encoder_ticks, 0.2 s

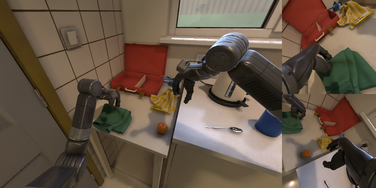R joints 93 20 -59 92 67 -89 30, 541 -7 1051, 0 0 -100, 82 57 0, 46, tips 15 17 124, 24 77 125, 6 78 125, -10 40 66, -21 39 60. L joints 43 22 4 102 27 -102 -4, 558 323 898, 2 0 -100, -99 13 -3, 4, tips 14 -34 124, 23 -52 126, 6 -54 125, -10 -43 56, -22 -42 51. Torso joints 226. Base. Head 17 29. Camera 135 28 1330, 78 26 -57, 30 -95 -3
3107,2275,1381,3090,2814,1038,2387,46,15,17,124,24,77,125,6,78,125,-10,40,66,-21,39,60,2543,2299,2095,3207,2358,892,2002,4,14,-34,124,23,-52,126,6,-54,125,-10,-43,56,-22,-42,51,226,0,0,2048,2246,2378

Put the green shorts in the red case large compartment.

3107,2275,1381,3090,2814,1038,2387,46,15,17,124,24,77,125,6,77,125,-10,40,66,-21,39,60,2544,2300,2095,3200,2346,903,2009,0,17,-54,117,21,-41,121,5,-45,120,-10,-43,56,-21,-41,52,226,0,0,2048,2247,2378
